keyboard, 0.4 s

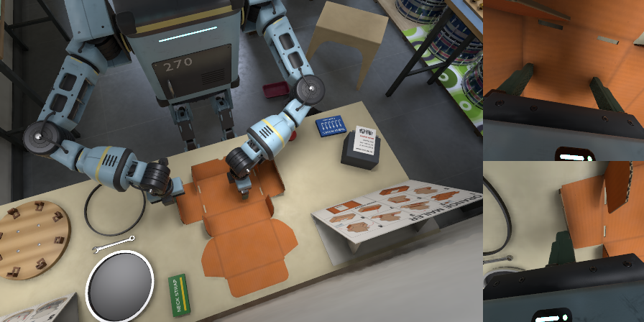R -250 956 281, 1 100 -1, 95 0 31, 0. L -13 1018 360, 0 100 0, 30 0 -95, 100. Base. Camera 1873, -1 91 41, 100 1 0

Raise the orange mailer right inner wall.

R> d32 f25 w10 i3 l8 L> x1
